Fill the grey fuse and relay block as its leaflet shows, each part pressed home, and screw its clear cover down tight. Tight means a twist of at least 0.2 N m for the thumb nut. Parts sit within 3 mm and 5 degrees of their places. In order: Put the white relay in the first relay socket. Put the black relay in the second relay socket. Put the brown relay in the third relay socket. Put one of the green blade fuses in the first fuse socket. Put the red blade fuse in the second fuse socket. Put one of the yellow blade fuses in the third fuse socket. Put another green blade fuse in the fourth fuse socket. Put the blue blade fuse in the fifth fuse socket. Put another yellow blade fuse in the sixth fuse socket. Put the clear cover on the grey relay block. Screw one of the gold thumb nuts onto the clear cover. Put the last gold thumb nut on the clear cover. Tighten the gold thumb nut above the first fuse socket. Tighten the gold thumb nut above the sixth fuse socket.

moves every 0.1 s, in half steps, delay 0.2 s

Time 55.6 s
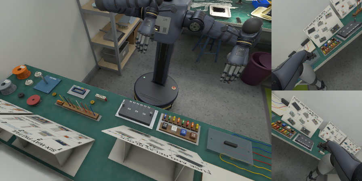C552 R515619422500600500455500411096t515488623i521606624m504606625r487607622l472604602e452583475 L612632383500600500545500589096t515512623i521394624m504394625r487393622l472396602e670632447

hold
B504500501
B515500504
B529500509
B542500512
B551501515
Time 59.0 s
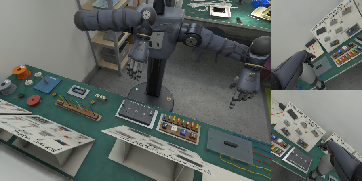C552 R505619374500600500464500407096t515488623i521606624m504606625r487607622l472604602e437583420 L605632344500600500537500593071t515512623i515396624m506456575r490460569l479462562e657632414

L495512495502498501500r500500499
L492518492501496502500e495512495
L491524489501494502500e492518492
L487530488503494503500e491520489
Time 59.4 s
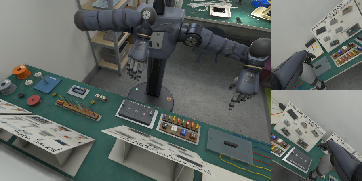C552 R505619374500600500464500407096t515488623i521606624m504606625r487607622l472604602e437583420 L604634343499600501535500594071t515512623i515396624m506456575r490460566l478461560e657633413

L481536487503496503500e491518489
L473540484503496503500e489522487
L467544483503494503500e484524481
L463546482503496503500e481526478
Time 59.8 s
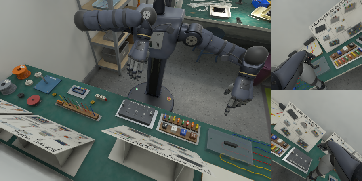C552 R505619374500600500464500407096t515488623i521606624m504606625r487607622l472604602e437583420 L600642340497600504532498595071t515512623i515396624m506456575r490460566l478461560e655637411

L457546482501498502500e478526475
L451544483501498502500e480524476
L444544485e475520470
L440542486500500500500e473520468
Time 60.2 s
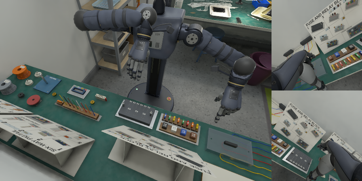C552 R505619374500600500464500407096t515488623i521606624m504606625r487607622l472604602e437583420 L589653336495600506529496596071t515512623i515396624m506456575r490460566l478461560e651642406

L437538487498502499500e473516468
L436534491498504499500e472512467
L438530493496504499500e475508470
L439526496496504499500e477504471
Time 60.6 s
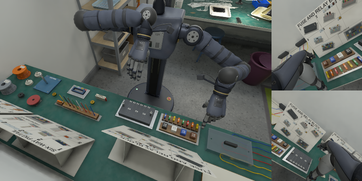C552 R505619374500600500464500407096t515488623i521606624m504606625r487607622l472604602e437583420 L577661333496600506531496595071t515512623i515396624m506456575r490460566l478461560e645646398

L443522497496506499500e476502473
L449518499495506497500e478500475
L456516501495504497500e483498479
L463512500496504499500e486498482
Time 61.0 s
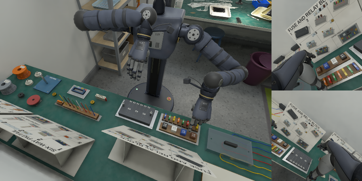C552 R505618374500600500464500407096t515488623i521606624m504606625r487607622l472604602e437582420 L565666333498600503534498594071t515512623i515396624m506456575r490460566l478461560e639646392

L471508500496504499500e489498487
L481506501e494498492
L489504501498502499500e495498495
L496500501e499498498
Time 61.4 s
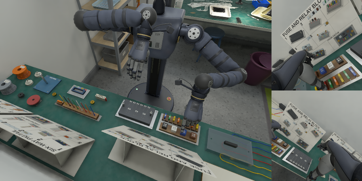C552 R505619374500600500464500407096t515488623i521606624m504606625r487607622l472604602e437583420 L558668333500600500537500593071t515512623i515396624m506456575r490460566l478461560e636646389

hold
L500500500
hold
R498500501 Lt500498501i500502501
R477500508e480486521 L490510497t500490501i500511501
R451500520e456480542 L480522497t500488501i500512501
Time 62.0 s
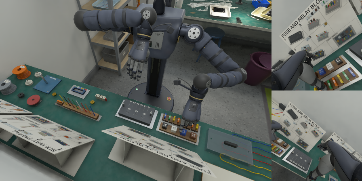C552 R505619374500600500464500407096t515488623i521606624m504606625r487607622l472604602e437583420 L558668333500600500537500593071t515512623i515396624m506456575r490460566l478461560e636646388

R423498531 L474532497t500487501i500512500
R407498537 L472538495i500510500
R400500539 L479538494t500496499i500511500
R400500539 L488532497t500497498i500511500
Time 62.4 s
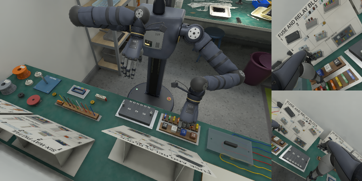C552 R493618379500600500464500407096t515488623i521606624m504606625r487607622l472604602e424582431 L554674332500600500537500593050t515498627i515411626m506456575r490460566l478461560e632650387

R402500540 L496520499t500492499i500509499
R402498540 L499510502t500490500i500505500
R400498539 L499504502t500489500i500503500
R400500539 Lt500498500i500503500m500500499
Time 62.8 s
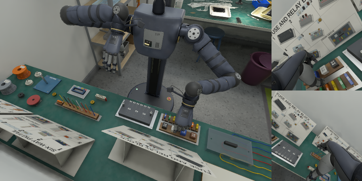C552 R471618388500600500464500407096t515488623i521606624m504606625r487607622l472604602e407589449 L551680331500600500537500593037t515492624i515424625m506456575r490460566l478461560e631652388

R403500538e456534600 Li500501500
R403500538 L500500500t500497500
R403498538 Lt500494499i500505499
R405500537 Lt500498500i499500500
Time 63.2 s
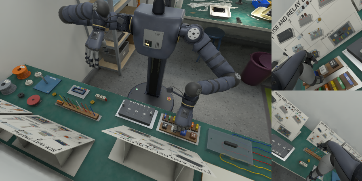C552 R447618397500600500464500407096t515488623i521606624m504606625r487607622l472604602e398597471 L551680331500600500537500593030t515486624i516426625m506456574r490460566l478461560e631652388

R421502531 Lt500497500i500502500
R444500522 Lt500499500i500497500m500500501
R470500511 Li500498500
R491500504
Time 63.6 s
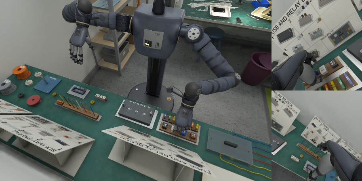C552 R431618403500600500464500407096t515488623i521606624m504606625r487607622l472604602e395604486 L551680331500600500537500593025t515482624i515427625m506456574r490460566l478461560e631652388

R500500500
hold
hold
L498528501
